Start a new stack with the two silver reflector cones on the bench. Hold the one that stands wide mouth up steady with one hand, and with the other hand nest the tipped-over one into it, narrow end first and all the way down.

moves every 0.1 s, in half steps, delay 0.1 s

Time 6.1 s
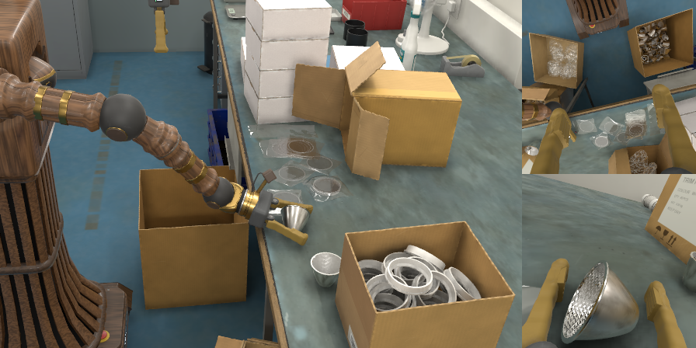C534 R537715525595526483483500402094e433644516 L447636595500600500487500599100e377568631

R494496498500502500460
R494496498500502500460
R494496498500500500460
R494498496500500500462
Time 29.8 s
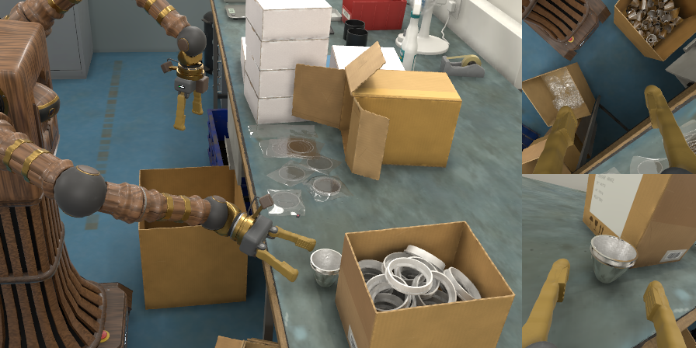C534 R529709491589524461460498408092e418661476 L460693605494600501538501592085e400604637

R447464523
R465476514
R482486507500500500500
hold
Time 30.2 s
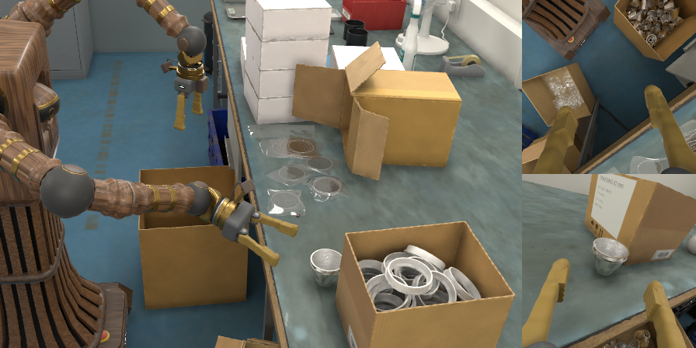C534 R522704494589523461460498408092e416659472 L460693605494600501538501592085e400604637

hold
hold
hold
hold
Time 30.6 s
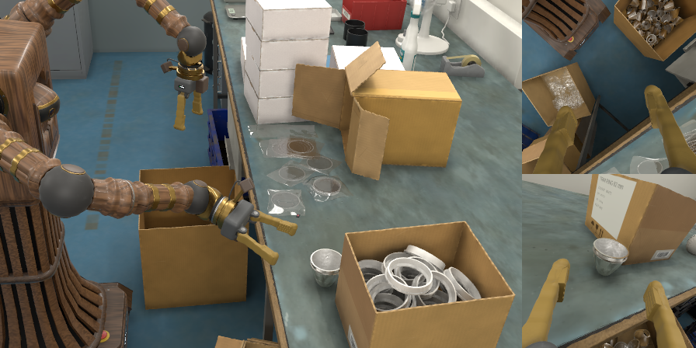C534 R522704494589524461460498408092e416658472 L460693605494600501538501592085e400604637

hold
hold
hold
hold
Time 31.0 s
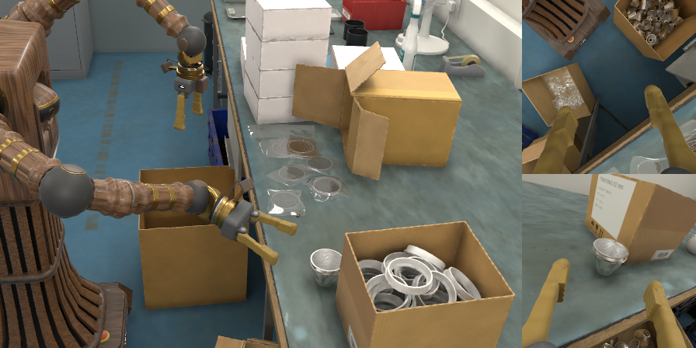C534 R522704494589524461460498408092e416658472 L460693605494600501538501592085e400604637

done
